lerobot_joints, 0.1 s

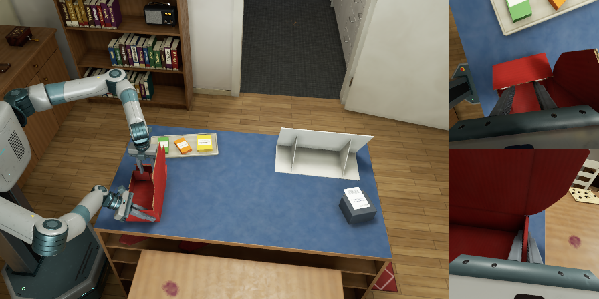R joints 87 22 -119 111 -162 72 -69, 702 -59 31, 80 8 -59, 10 -100 0, 10. L joints 91 33 -98 96 -90 83 -26, 631 163 83, 1 1 -100, 100 1 1, 50. Torso joints 726. Base. Camera 1117 -955 1429, -7 69 -72, 99 11 1
{"right_j1.pos": 87.3, "right_j2.pos": 22.2, "right_j3.pos": -119.4, "right_j4.pos": 110.9, "right_j5.pos": -162.2, "right_j6.pos": 72.2, "right_j7.pos": -68.9, "right_grip.pos": 8, "left_j1.pos": 91.2, "left_j2.pos": 32.9, "left_j3.pos": -97.9, "left_j4.pos": 96.2, "left_j5.pos": -90.3, "left_j6.pos": 82.7, "left_j7.pos": -26.4, "left_grip.pos": 39, "t1.pos": 726.1, "forward.pos": 0.0, "left.pos": 0.0, "turn_left.pos": 0.0}

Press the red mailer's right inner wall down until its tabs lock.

{"right_j1.pos": 94.0, "right_j2.pos": 15.5, "right_j3.pos": -132.0, "right_j4.pos": 110.8, "right_j5.pos": -164.3, "right_j6.pos": 71.4, "right_j7.pos": -54.4, "right_grip.pos": 7, "left_j1.pos": 90.2, "left_j2.pos": 32.9, "left_j3.pos": -98.3, "left_j4.pos": 95.5, "left_j5.pos": -90.7, "left_j6.pos": 81.9, "left_j7.pos": -27.2, "left_grip.pos": 40, "t1.pos": 726.3, "forward.pos": 0.0, "left.pos": 0.1, "turn_left.pos": 0.0}
